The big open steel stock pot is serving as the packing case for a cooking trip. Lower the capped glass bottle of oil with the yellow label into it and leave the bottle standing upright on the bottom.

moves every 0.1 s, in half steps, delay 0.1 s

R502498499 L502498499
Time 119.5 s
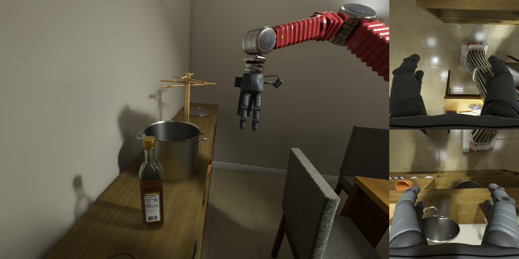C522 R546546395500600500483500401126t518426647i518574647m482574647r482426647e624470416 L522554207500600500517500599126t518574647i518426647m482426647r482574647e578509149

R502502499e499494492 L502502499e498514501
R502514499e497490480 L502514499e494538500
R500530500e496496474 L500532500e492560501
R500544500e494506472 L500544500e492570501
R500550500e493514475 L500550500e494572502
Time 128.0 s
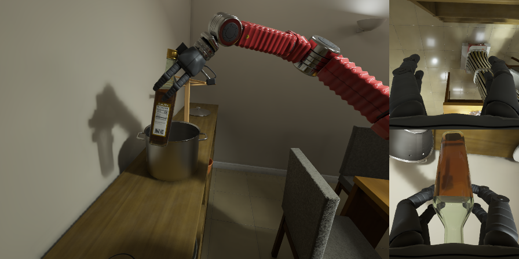C522 R479522391429571502497500400054t520464646i518535646m482526645r482473645e599495407 L522577207500600500517500599126t518574647i518426647m482426647r482574647e574546150

R521486599500508500500i501453479m501465485r501536484e520522529
R520490597500508500500i501453479m501465485r501536484e517520523
R519488595501508502500i501453479m501465485r501536484
R521492593500508500500i501453479m502465485r502536484
R518492581500506500500i502453479m502465485r502536484
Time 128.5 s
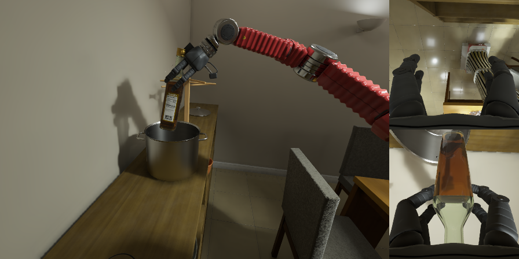C522 R483521418430571507489500401054t520464646i518535646m482526645r482473645e604500413 L522577207500600500517500599126t518574647i518426647m482426647r482574647e574546150

R516496569500506500500i502453479m502465485r502536484
R512496547i502453479m502466485r502536484
R509494524i502453478m502466485r502536484
R505492509t498534488i502453479m502466485r502536484
Ri502453479m502466485r502536484
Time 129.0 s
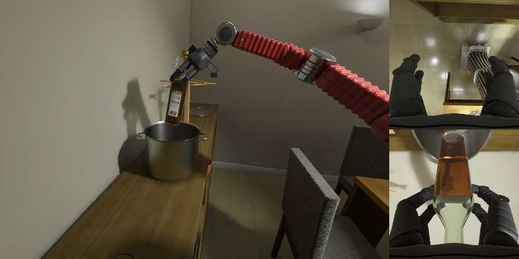C522 R485522430430571509487500401054t520464646i518535646m482526645r482473645e604502415 L522577207500600500517500599126t518574647i518426647m482426647r482574647e574546150

Ri502453479m502466485r502536484
Rt499533489i502453479m502465485r502536484
Ri502453479m502465486r502536485
Ri502453479m502465486r502536485
R507490497i502453479m502465486r502536485
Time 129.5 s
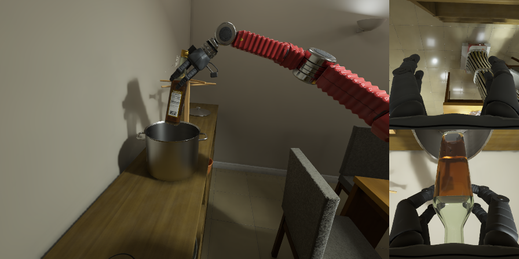C522 R484522430430571509487500401054t519464646i518535646m482526645r482473645e604502415 L522577207500600500517500599126t518574647i518426647m482426647r482574647e574546150

R507488497t499534488i502453479m502465485r502536484
R507488497i502453479m502465485r502536484
Rt499533488i502453479m502465485r502536484
Ri502453479m502465485r502536484
Ri502453479m502465485r502536484
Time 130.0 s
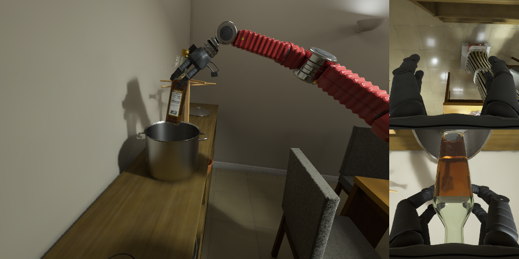C522 R485521430430571509487500401054t519464646i518535646m482526645r482473645e605502415 L522577207500600500517500599126t518574647i518426647m482426647r482574647e574546150

R504496499i502453479m502465485r502536484
R502506499500500496500t499533489i502453479m502465486r502536485
R497524499499500487500i502453479m502465486r502536485
R491546499497500482500i502453479m502465486r502535485e461514487
R490564502497500480500i502453479m503465486r502536485
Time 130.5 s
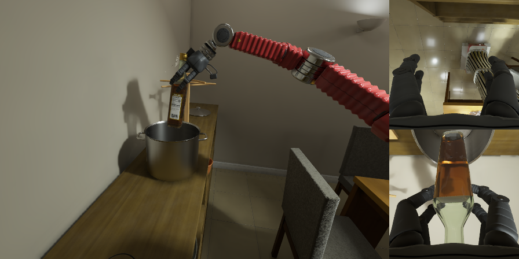C522 R484528430436577508487500401054t519464646i518535646m482526645r482473645e600503413 L522577207500600500517500599126t518574647i518426647m482426647r482574647e574546150

R494580502499500485500i502453479m503466486r503536485
R500584500500500494500i502453479m503466486r503536485
R506584498t499533488i502453478m503465485r503535484
R506586498i503453479m503466486r503535485
R506586498i503453479m503466486r503535485
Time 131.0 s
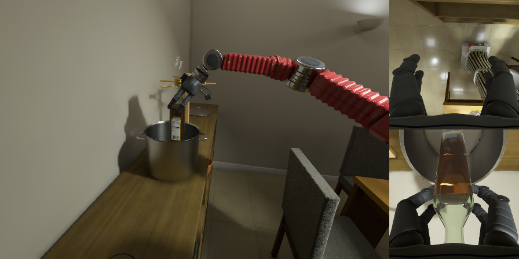C522 R482554430442581508487500401054t519464646i518535646m482526645r482473645e598510416 L522577207500600500517500599126t518574647i518426647m482426647r482574647e574546150

R504582499i503453479m503466486r503535485e499518509
R506574498499500498500i503453479m503466486r503535485e496506500
R506554498i503453479m503466486r503535485
R506536498i503453479m503466486r503535485
R504518500i503453479m503466486r503535485
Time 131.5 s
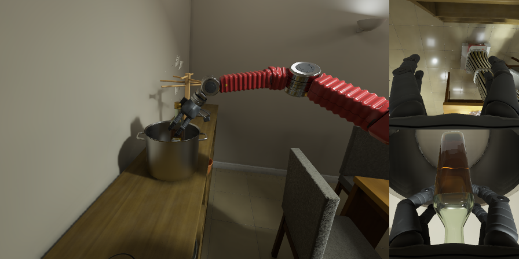C522 R482574430442581507487500401054t519464646i518535646m482526645r482473645e598514417 L522577207500600500517500599126t518574647i518426647m482426647r482574647e574546150

R504506500i503453479m503466486r503535485
R506498498i503453479m503466486r503535485
Ri503453479m503466486r503535485
Ri503453479m503466486r503535485
R504492499i503453479m503466486r503535485
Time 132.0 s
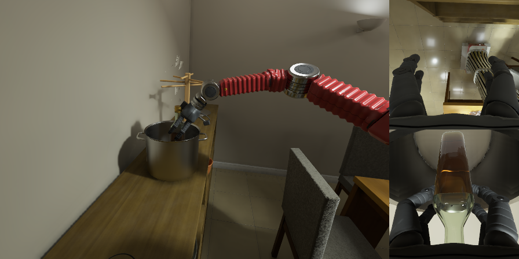C522 R483576431442581507487500401054t519464646i518535646m482526645r482473645e598515417 L522577207500600500517500599126t518574647i518426647m482426647r482574647e574546150

Ri503453479m503466486r503535485
Ri503453479m503466486r503535485
R504494499t499529491i503459483m503470489r503531488
R504496499t499513498i501481496m501487497r501514497
R504496499t500499500i500500501m500500501r500500501
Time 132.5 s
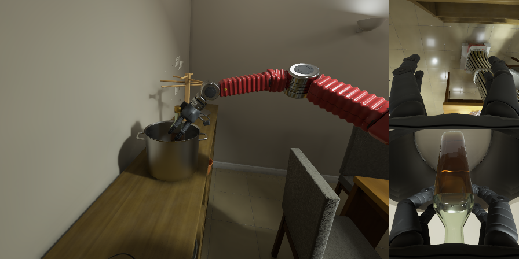C522 R482576431442581507487500401055t519464646i518535646m482527646r482473646e597515417 L522577207500600500517500599126t518574647i518426647m482426647r482574647e574546150

Ri500501500m500501500r500499500
Rt500499500
Ri500500499r500500499
Rt500498500i500501500m500501500r500499500
Rt500494500i500505500m500507500r500493500
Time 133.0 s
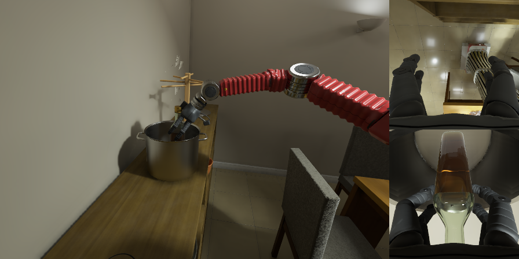C522 R483576430442581507487500401060t519461646i518538646m482529646r482470646e597515417 L522577207500600500517500599126t518574647i518426647m482426647r482574647e574546150

Rt499490500i500509500m500516500r500484500
Rt499489500i500511500m500522499r500481500
Rt499490501i500511500m500520500r500483500
Rt500490500i500511500r500487500
Rt500490500i500511500m500509501r500490500
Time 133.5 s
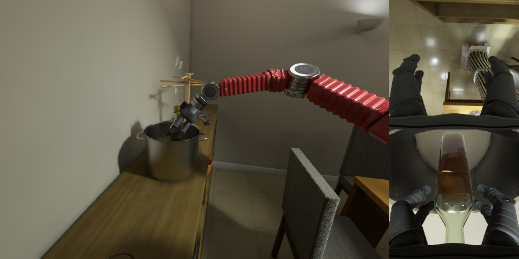C522 R483576430443582507487500401089t518446647i518552647m482553646r482448646e597515417 L522577207500600500517500599126t518574647i518426647m482426647r482574647e574546150

Rt500488500i500511500m500509500r500490500
Rt500489500i500511500m500510500r500489500
Rt500489500i500511500m500511500r500489500 L502498499
Rt500492500i500511500m500511500r500489500
R506490500t500494500i500508500m500509500r500491500
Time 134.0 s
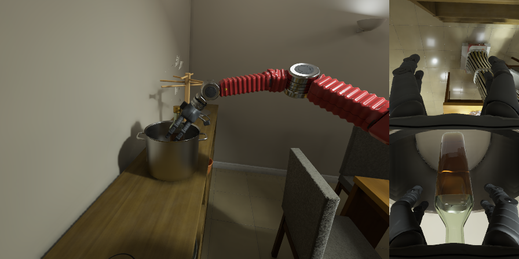C522 R483576430443582507487500401125t519429646i518570647m482569647r482432646e597515417 L522577207500600500517500599126t518574647i518426647m482426647r482574647e574546150

R512480498
R525460497
R536440495
R547428493
R553426493e556480517
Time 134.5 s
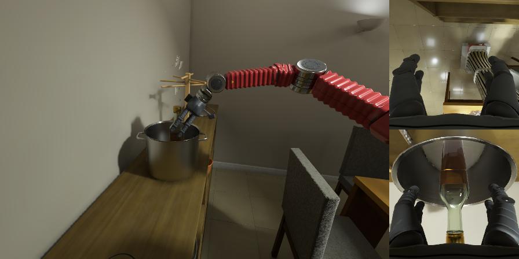C522 R490564429442581507487500401126t519426646i518574647m482574646r482426646e606509419 L522577207500600500517500599126t518574647i518426647m482426647r482574647e574546150

R561426492
R569426491
R571432490
R569434491
R555450492
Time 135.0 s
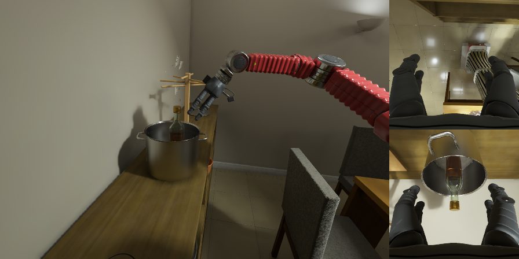C522 R508546427442581508487500401126t519426646i518574647m482574646r482426646e624506424 L522577207500600500517500599126t518574647i518426647m482426647r482574647e574546150

R535468495
R516484498
hold
hold
hold
hold
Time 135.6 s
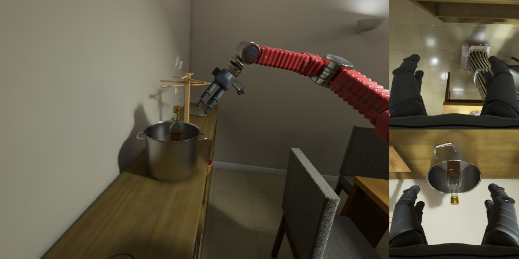C522 R513542426443581507487500401126t519426646i518574647m482574646r482426646e628506425 L522577207500600500517500599126t518574647i518426647m482426647r482574647e574546150

hold
R500498500
R498500501
hold
hold
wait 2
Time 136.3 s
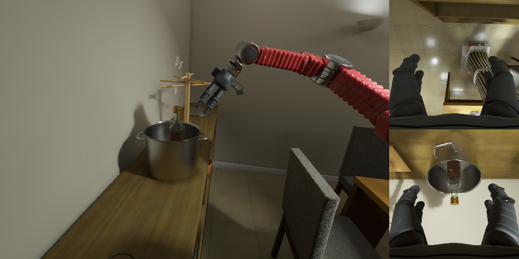C522 R512542427443582507487500401126t519426646i518574647m482574646r482426646e627506425 L522577207500600500517500599126t518574647i518426647m482426647r482574647e574546150

hold
hold
hold
hold
hold
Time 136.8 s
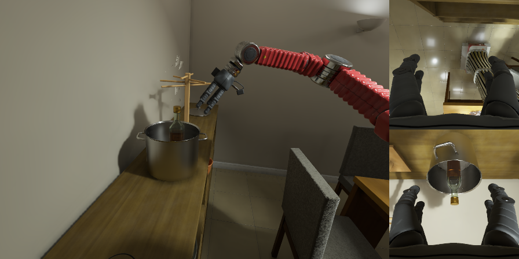C522 R512542427443582507487500401126t519426646i518574647m482574646r482426646e627506425 L522577207500600500517500599126t518574647i518426647m482426647r482574647e574546150

done
